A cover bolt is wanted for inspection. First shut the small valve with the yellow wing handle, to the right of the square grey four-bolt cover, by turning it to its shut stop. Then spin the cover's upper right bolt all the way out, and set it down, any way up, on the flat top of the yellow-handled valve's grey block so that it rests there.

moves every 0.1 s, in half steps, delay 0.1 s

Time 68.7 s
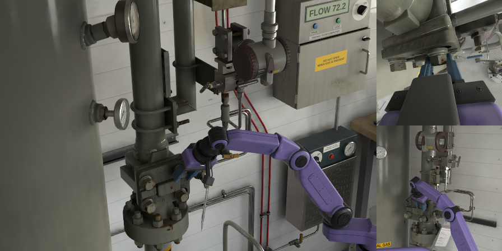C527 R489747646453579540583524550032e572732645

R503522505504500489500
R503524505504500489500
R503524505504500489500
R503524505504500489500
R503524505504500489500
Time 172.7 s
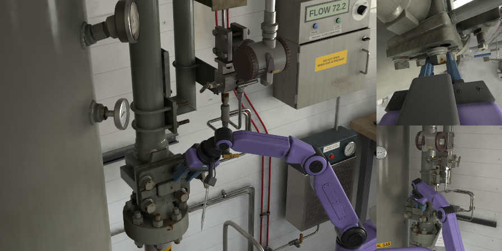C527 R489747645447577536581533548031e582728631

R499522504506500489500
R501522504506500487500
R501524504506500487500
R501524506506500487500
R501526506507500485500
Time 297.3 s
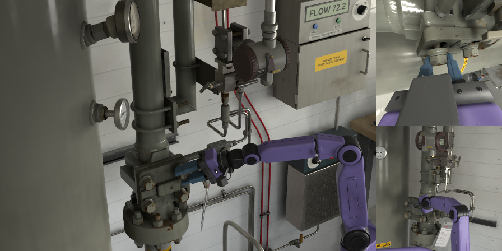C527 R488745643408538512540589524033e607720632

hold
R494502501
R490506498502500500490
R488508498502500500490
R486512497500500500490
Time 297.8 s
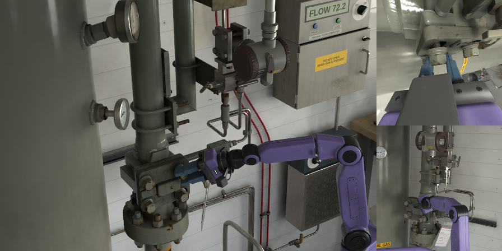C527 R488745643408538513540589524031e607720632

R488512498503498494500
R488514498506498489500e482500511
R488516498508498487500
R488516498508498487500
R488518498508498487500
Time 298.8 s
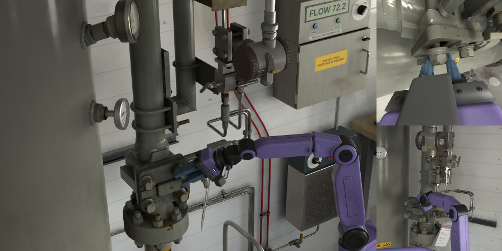C527 R488746643414549516551580531031e604720633

R486522497508500489500
R486524497508500487500
hold
R486524497506498489500
R488524498506498487500
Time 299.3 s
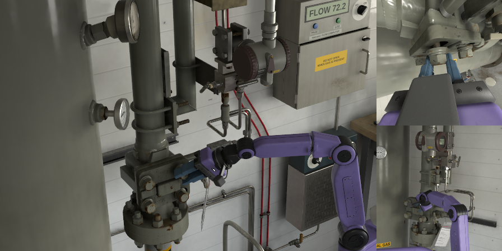C527 R488746643416551518554578532031e603721633

R488524498506498487500
R488524498508498487500
R488524498508498487500
R488524498509498485500
hold
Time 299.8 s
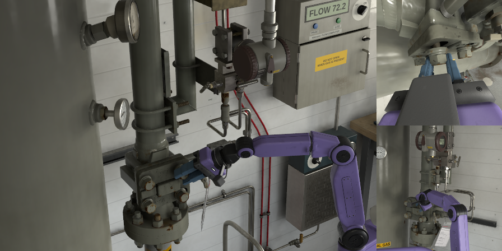C527 R488746643417553518556576534031e602721633

R488524498509498485500
R488524498509498485500
R488526498509498485500
R490526498509498485500
R490526498509498485500
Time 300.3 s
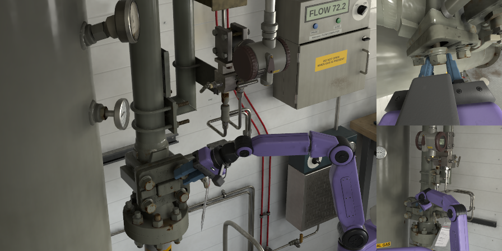C527 R488746643419555519559573535031e601721633

R490526498509498483500
R490526498509498483500
R490526498509498483500
hold
R490526498509498485500
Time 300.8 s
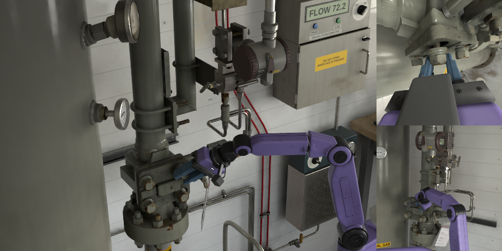C527 R488746643421558521561570537031e600721633

R490526498509498483500
hold
R492526499509498485500
R492526499509498485500
R492526499509498485500
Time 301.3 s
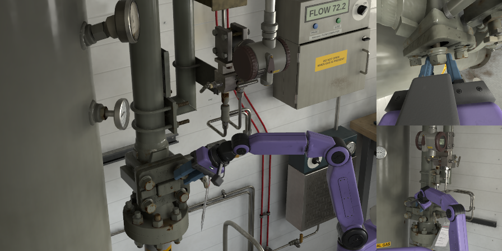C527 R488746643424561522564567538031e599722633

R492526499509498485500
hold
R492526499506500487500
R492526499506500487500
R492526499506500489500
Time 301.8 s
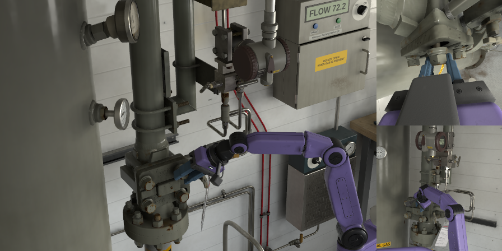C527 R489747643427564524567562540031e597722633

R492524501506500489500
R494522501506500489500
R494522501506500489500
R496520501506500489500
R495516503509500485500
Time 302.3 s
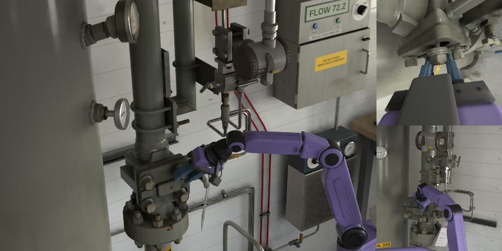C527 R489747643431567526571556542031e594723633

R497512504509500485500
R497510504506500489500
hold
hold
R495512503503500494500
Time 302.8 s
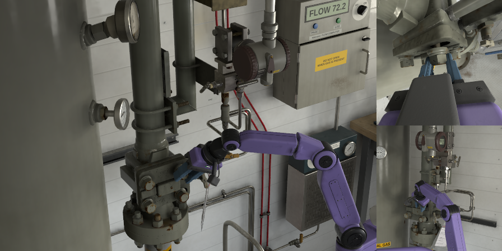C527 R489747644437572530576547545031e590724632

R497514504506500489500
R499516504509500483500
R499518504512500480500
R499518504509500481500
R501520504509500485500
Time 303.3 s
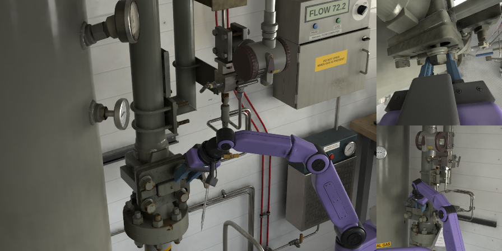C527 R490747644446576536581534548031e583727631

R499520504506500487500
R499522504506500489500
R499522504506500489500
R501524504506500489500
R501524504506500489500
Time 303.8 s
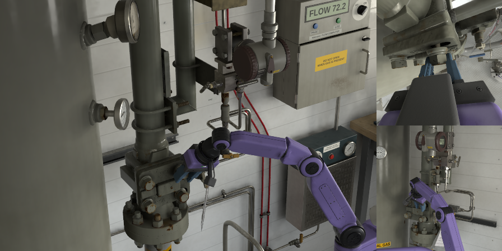C527 R490747644450578538582528549031e580729631

R501524504506500489500
R501526504506500489500
R501526504506500487500
hold
R503526505504500487500
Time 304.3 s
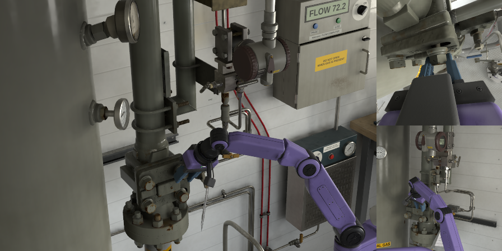C527 R490747644453579540583525550031e578730631

R503526505506500487500
R503526505507500485500
R503526505507500485500
R503526505507500485500
R503526505507500483500
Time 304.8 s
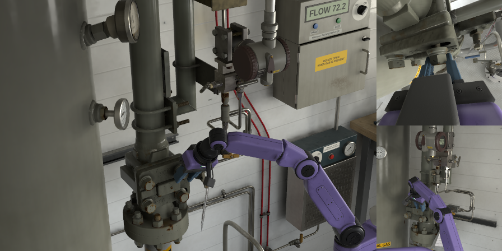C527 R490747644454579541584523550031e577730630

R505526507507500483500
R505526507507500483500
R505526507509500483500
R505526507509500483500
R505526507509500483500
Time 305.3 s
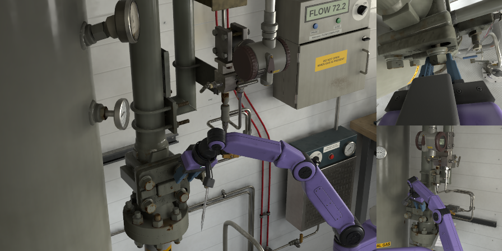C527 R490747644457580542584519551031e575732630

R505524507508500481500
R505524507508500481500
R505524507509500483500
R507524507509500483500
R507524507509500483500
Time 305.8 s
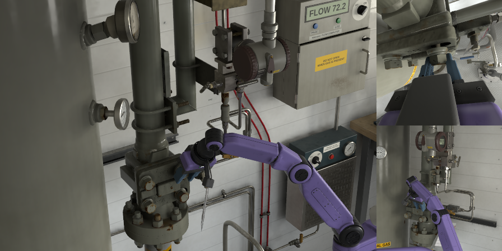C527 R490747644460580544585514551031e572733630

R507524507511502484500
R507524507511502484500
R507524507513502486500
R507524507513502486500
R507522507513502486500
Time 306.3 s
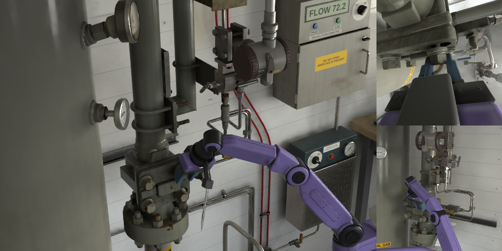C527 R491747644462580547585510551031e570735629

R504520509513502486500
R504520509514502488500
R504518509514502488500
R504516509514502488500
R504514509514502490500
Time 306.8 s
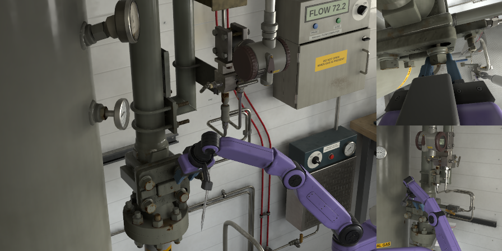C527 R491747645465579551586505551031e567737628

R503512509516500491500
R503510509516500491500
R503508509516500493500
R501504508516500493500
R501502508515500495500
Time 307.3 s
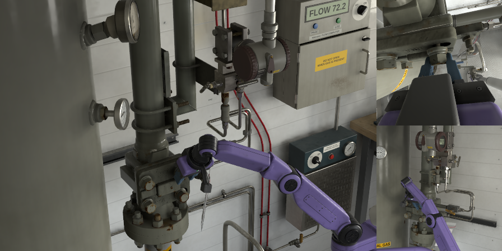C527 R491747645469577555586498551031e565739627

hold
R499502506510500500500
hold
R499502506506500501500
hold
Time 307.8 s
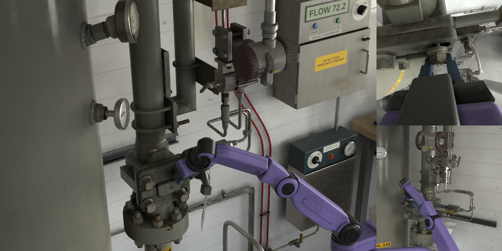C527 R491747645471575559586493551032e562742626

R499500504
R500498500502502502511
hold
R498498500499500504500
hold
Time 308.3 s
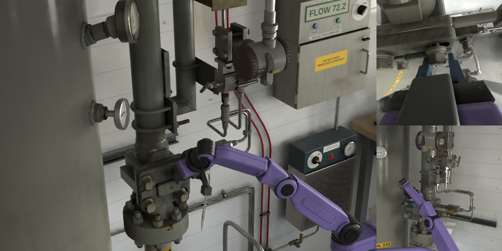C527 R492747645472575560586492551043e562743626

R498496500497500506500
R496496497477500514500
R495496495457500525500
R494496497458498531500e573446523
R495498495470498533500
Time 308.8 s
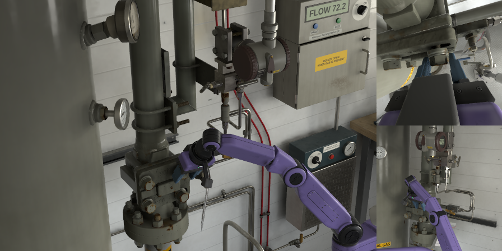C527 R490747645460581544585515550043e569736629

R495498495473498538500
R495498495472498542500
R497496495470498543500
R496496497470496543500
R494498497474498540500
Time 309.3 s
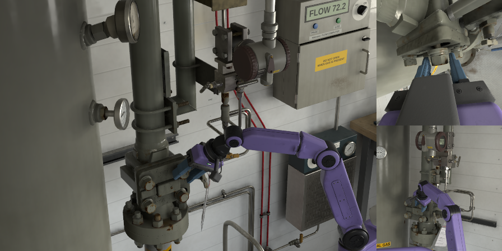C527 R489746643430568521570558542043e592724632

R494498497480498533500
R496498497486498522500
hold
hold
hold
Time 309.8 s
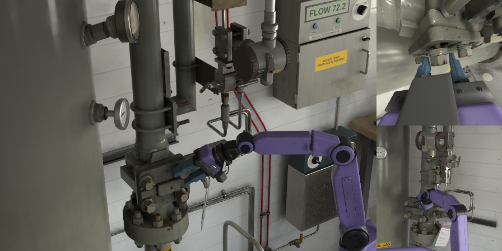C527 R488745643417554512555577533043e603721633

R500500502500500500487
R498502502
R494506497
R491510494
R492510497
R492512497500498500490
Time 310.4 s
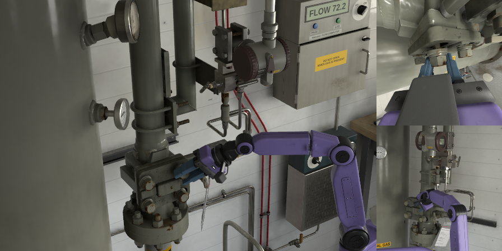C527 R488746643417554512555577533031e602721633

R492514497500498500490
R491514496500500498490
R492514497501500496500
R492516497503500494500
R492516497506500491500
